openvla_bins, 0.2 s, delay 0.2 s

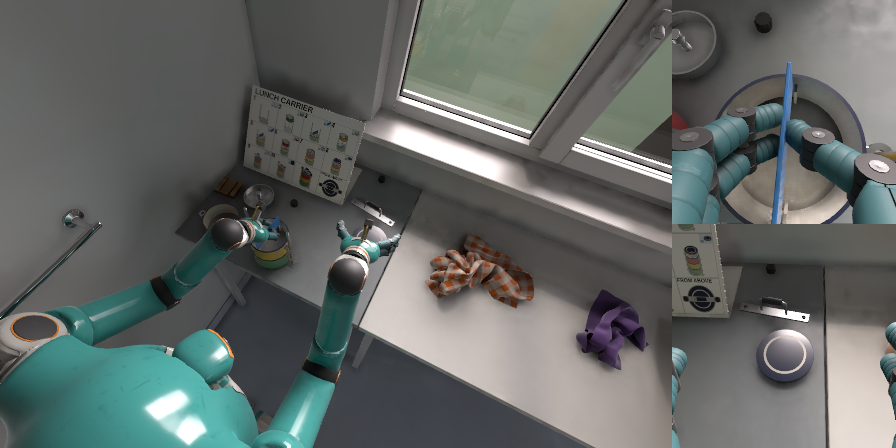R 82 23 860, 26 -34 90, 94 30 -16, 126, tips 0 -75 145, 12 74 146, -12 74 147. L -198 14 990, 21 -4 98, 87 47 -17, 0, tips 0 8 145, 12 -7 146, -12 -7 146. Base. Camera 997, 4 -53 -85

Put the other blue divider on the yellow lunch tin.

128 128 128 128 128 128 255 128 128 128 128 128 128 128 128 128 128 132 134 128 128 128 0 128 128 128 128 128 128 128 128 128 128 128 128
